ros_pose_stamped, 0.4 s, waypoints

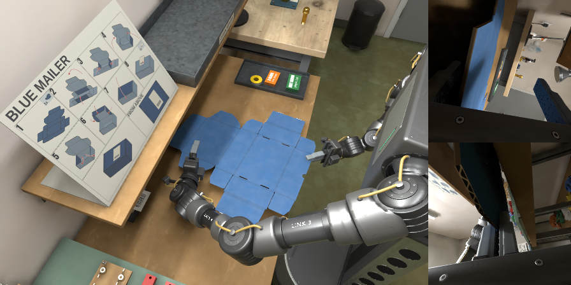R 294 -82 24, 65 75 9, 0 12 -99, 3. L 668 139 65, 34 -92 -20, 8 -19 98, 100. Base. Camera 269 705 1073, 29 -52 -80, -87 -50 0
right_pose: {position: {x: 0.2945, y: -0.0822, z: 0.0236}, orientation: {x: -0.621, y: 0.261, z: -0.228, w: 0.703}}
right_gripper: {position: 0.0027}
left_pose: {position: {x: 0.6676, y: 0.1394, z: 0.0649}, orientation: {x: 0.763, y: 0.139, z: 0.109, w: 0.622}}
left_gripper: {position: 0.1000}
base: {forward: 0.0000, left: 0.0000, turn_left: 0.000}

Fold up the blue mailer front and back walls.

right_pose: {position: {x: 0.2944, y: -0.0820, z: 0.0239}, orientation: {x: -0.619, y: 0.261, z: -0.229, w: 0.704}}
right_gripper: {position: 0.0000}
left_pose: {position: {x: 0.6687, y: 0.1318, z: 0.0647}, orientation: {x: 0.763, y: 0.139, z: 0.110, w: 0.622}}
base: {forward: 0.0001, left: 0.0000, turn_left: 0.000}
